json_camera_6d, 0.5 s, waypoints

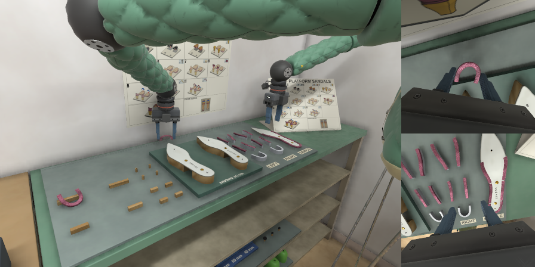R 319 -62 1021, -4 93 37, 79 -19 58, 58. L -146 11 983, -4 93 38, 99 -2 17, 55. Camera 441, 4 -93 -37
{"right": {"position": [0.319, -0.062, 1.021], "rotation": [-0.605, -0.318, 0.730, 0.795, -0.190, 0.576], "gripper": 0.058}, "left": {"position": [-0.146, 0.011, 0.983], "rotation": [-0.165, -0.379, 0.911, 0.985, -0.023, 0.169], "gripper": 0.055}}

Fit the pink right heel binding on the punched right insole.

{"right": {"position": [0.320, -0.062, 1.021], "rotation": [-0.605, -0.319, 0.729, 0.795, -0.190, 0.576], "gripper": 0.058}, "left": {"position": [-0.063, 0.002, 0.927], "rotation": [0.568, -0.285, 0.772, 0.822, 0.244, -0.515], "gripper": 0.046}}
